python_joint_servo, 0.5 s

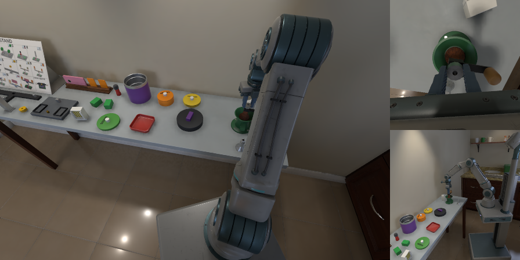R joints 33 32 3 96 -2 52 -18, 520 -268 954, 1 -1 -100, -19 -98 0, 28. Torso joints 508. Base. Head -15 51. Camera -3 131 1514, 61 -16 -78, -26 -97 0
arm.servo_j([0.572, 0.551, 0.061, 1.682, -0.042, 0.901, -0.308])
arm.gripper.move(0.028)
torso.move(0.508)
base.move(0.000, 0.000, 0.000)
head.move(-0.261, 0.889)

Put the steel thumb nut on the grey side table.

arm.servo_j([0.777, 0.569, 0.341, 1.686, -0.243, 0.916, -1.272])
arm.gripper.move(0.000)
head.move(-0.260, 0.887)
